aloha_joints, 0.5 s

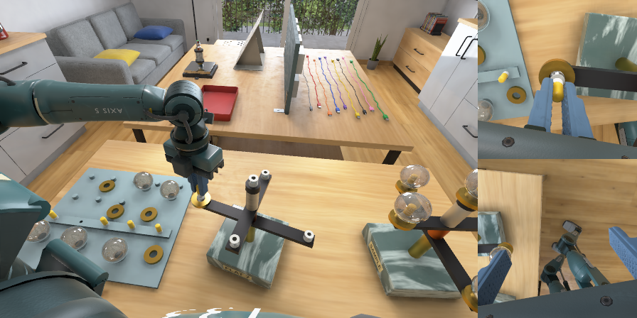R joints 151 85 -122 109 -76 116 -103, 330 -441 371, -1 -1 -100, -78 -62 1, 110. L joints 89 70 -95 124 -93 85 53, 366 279 178, 0 -1 -100, -3 -100 1, 12. Torso joints 441. Base. Head 28 42. Camera 103 39 576, 66 35 -67, 47 -88 0
[1.553, 1.213, -1.659, 2.164, -1.628, 1.483, 0.928, 0.11, 2.627, 1.488, -2.134, 1.898, -1.328, 2.021, -1.800, 1.00, 0.441, 0.000, 0.000, 0.000, 0.488, 0.735]

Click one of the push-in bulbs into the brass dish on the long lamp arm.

[1.542, 1.211, -1.661, 2.162, -1.638, 1.475, 0.928, 0.00, 2.627, 1.488, -2.134, 1.897, -1.328, 2.021, -1.800, 1.00, 0.441, 0.000, 0.000, 0.000, 0.487, 0.734]
